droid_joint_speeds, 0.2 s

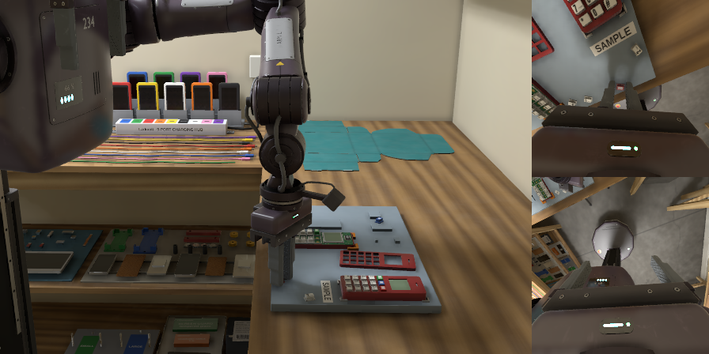R joints 169 40 -100 134 -72 72 -169, 230 -106 401, 0 0 -100, 0 -100 0, 110. L joints 97 20 -115 100 -67 3 -27, 439 58 33, 0 0 -100, -28 -96 0, 19. Torso joints 703. Base. Camera 697 -893 530, -27 91 -32, 96 29 0

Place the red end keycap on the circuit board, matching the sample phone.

[0.00, 0.00, 0.00, 0.00, 0.00, 0.00, 0.00, 0.00, -0.01, 0.00, -0.01, 0.00, 0.01, -0.01, 0.00, 0.91, 0.000, 0.000, 0.000, 0.00]
